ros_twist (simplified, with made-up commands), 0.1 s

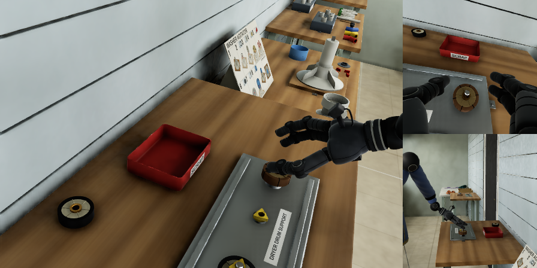R 703 2 105, 81 15 -56, 27 -95 14, 83, tips 0 -53 177, 15 52 178, -15 52 178. Camera 501 644 536, 46 -70 -54, -79 -61 13

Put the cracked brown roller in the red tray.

twist: {linear: {x: -0.001, y: -0.004, z: -0.080}, angular: {x: 0.00, y: 0.00, z: 0.00}}
gripper: {position: 0.083}
thumb: {thumb_x: 0.000, thumb_y: 0.000, thumb_z: 0.000}
index: {index_x: 0.000, index_y: 0.000, index_z: 0.000}
middle: {middle_x: 0.000, middle_y: 0.000, middle_z: 0.000}
